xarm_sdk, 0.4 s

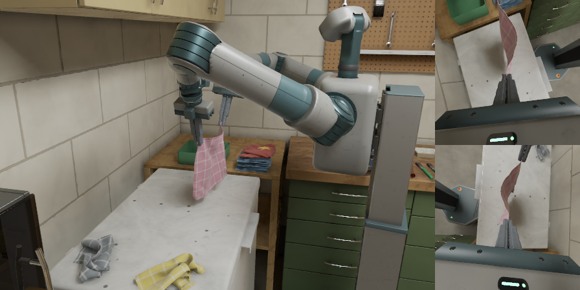R 530 -86 300, 7 34 -94, 99 11 11, 2. L 528 134 283, 5 -34 -94, -100 -2 -5, 2. Base. Camera -35 1243 665, 38 -87 -30, -91 -40 1
right.set_servo_cartesian([530.2, -86.1, 300.2, 173.3, -19.5, 98.4])
right.set_gripper_position(11)
left.set_servo_cartesian([528.3, 133.8, 282.8, -177.0, -20.0, -89.9])
left.set_gripper_position(12)
base.move(0.0, 0.0, 0.0)

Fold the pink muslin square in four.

right.set_servo_cartesian([520.0, -94.9, 285.0, 176.0, -20.2, 90.8])
right.set_gripper_position(1)
left.set_servo_cartesian([520.6, 129.9, 285.7, -176.0, -13.0, -90.7])
left.set_gripper_position(5)
base.move(0.1, -0.1, 0.0)
